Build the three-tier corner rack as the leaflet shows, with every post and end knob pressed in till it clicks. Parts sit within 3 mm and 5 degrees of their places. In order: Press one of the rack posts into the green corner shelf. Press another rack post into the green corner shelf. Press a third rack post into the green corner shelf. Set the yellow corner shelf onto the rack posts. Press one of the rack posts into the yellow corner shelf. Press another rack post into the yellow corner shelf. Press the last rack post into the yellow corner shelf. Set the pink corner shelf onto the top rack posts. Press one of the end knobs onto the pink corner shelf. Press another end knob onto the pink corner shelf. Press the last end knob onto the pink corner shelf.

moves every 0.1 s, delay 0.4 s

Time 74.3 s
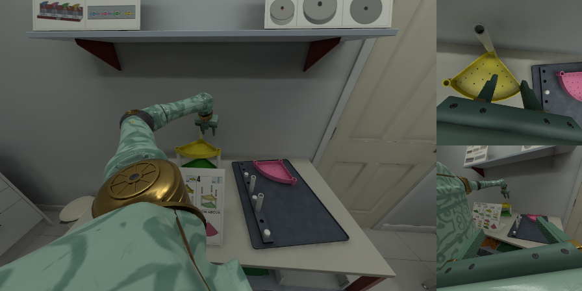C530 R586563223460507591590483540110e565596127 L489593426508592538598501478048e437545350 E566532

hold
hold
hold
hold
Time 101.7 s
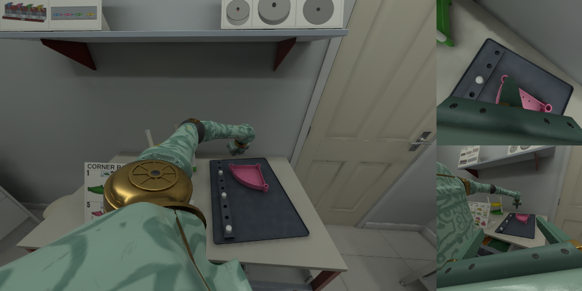C530 R586563223460507591590483540110e565596127 L523624424483589542592500538000e476555359 E566532

L464466500500494501500
L459469500500493501500
L455471501500492500500
L452474501500492500500
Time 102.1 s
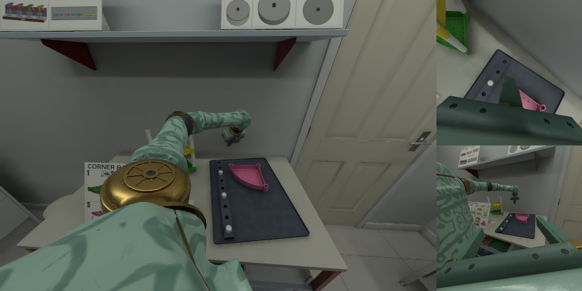C530 R586563223460507591590483540110e565596127 L512605424481589541590499544000e463548358 E566532

L450476501499492500500
L450478500499492500500
L449480500500492501500
L448482501500491501500
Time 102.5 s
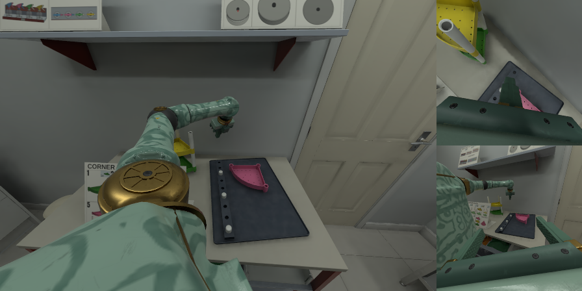C530 R586563223460507591590483540110e565596127 L497593424477589540586499551000e453545356 E566532

L448484501500491500500e478501489
L448487500500492500500
L447489500500492501500
L446492500500491501500
